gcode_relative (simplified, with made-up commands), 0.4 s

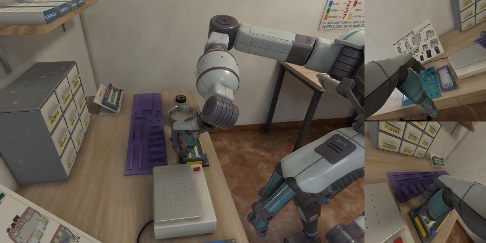R 723 -242 66, 4 -7 -100, 41 -91 7, 10, tips 21 44 152, 34 74 154, 9 75 155. L 664 189 271, 0 0 -100, -100 0 0, 119, tips 22 14 152, 30 -130 154, 6 -130 154. Base. Camera 925 360 621, -26 -79 -56, -95 31 0

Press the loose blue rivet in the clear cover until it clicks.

T1 G91 G1 X1.1 Y-1.3 Z20.2 A0.0 B0.0 C0.0 S16.0
T1 M100 (thumb) 0.2 -1.4 0.9
